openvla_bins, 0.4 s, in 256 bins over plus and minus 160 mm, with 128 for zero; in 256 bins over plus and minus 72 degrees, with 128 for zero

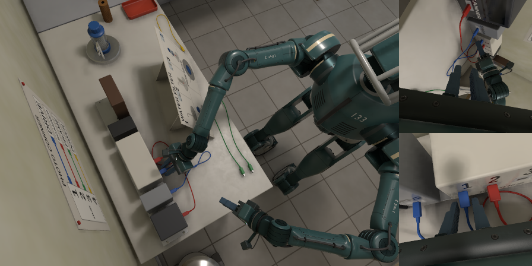R -131 145 1095, -58 53 62, -48 -84 26, 25. L 89 241 962, -70 -26 67, -47 -53 -70, 18. Base. Camera 1134, 7 -34 -94

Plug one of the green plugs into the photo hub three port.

127 126 121 128 128 128 57 128 128 128 128 128 128 41 128 128 128
